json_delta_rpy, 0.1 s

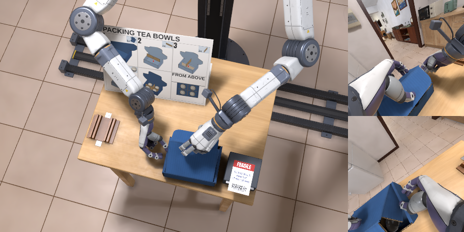R 663 -139 78, 35 74 -57, 60 -65 -47, 21, tips 16 29 125, 24 65 126, 6 65 125, -10 40 66, -22 39 60. L 637 -39 162, 1 -40 -92, -84 50 -23, 59, tips 17 -10 124, 24 -84 125, 7 -84 125, -10 -40 66, -21 -39 60. Base. Camera 1000 18 1478, -32 -9 -94, -12 99 -5

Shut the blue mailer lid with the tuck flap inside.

{"right": {"grip": 0.19}, "left": {"position": {"x": 5.3, "y": -0.2, "z": -5.2}, "rotation": {"roll": -0.1, "pitch": 0.8, "yaw": -0.1}, "grip": 0.60}}
